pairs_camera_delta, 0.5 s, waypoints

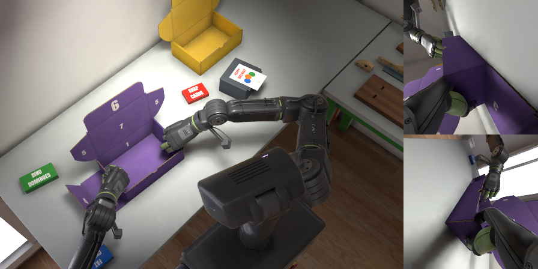R -100 28 1380, -39 14 91, -75 53 -40, 11, tips 14 36 122, 23 62 124, 6 61 123, -11 43 59, -22 40 54. L -301 128 1320, -57 -29 77, -76 53 -37, 0, tips 15 -39 124, 23 -53 125, 7 -52 125, -10 -43 56, -22 -41 51. Base. Camera 1234, 0 -52 -85

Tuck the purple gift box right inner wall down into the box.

R: position x=+4 y=+8 z=+16 rotation rx=-0.7 ry=+1.0 rz=-0.5 grip=-10 thumb thumb_x=+3 thumb_y=+19 thumb_z=-7 index index_x=-1 index_y=-9 index_z=-2 middle middle_x=+0 middle_y=-8 middle_z=-2 ring ring_x=+0 ring_y=-1 ring_z=+0 little little_x=+0 little_y=+0 little_z=+0 | L: position x=+0 y=+4 z=+5 rotation rx=+0.8 ry=-0.8 rz=+0.7 thumb thumb_x=+3 thumb_y=-17 thumb_z=-7 index index_x=-1 index_y=+6 index_z=-2 middle middle_x=-1 middle_y=+7 middle_z=-4 ring ring_x=+0 ring_y=+0 ring_z=+0 little little_x=+1 little_y=+1 little_z=+1 | base forward=+0 left=+0 turn_left=+0.0
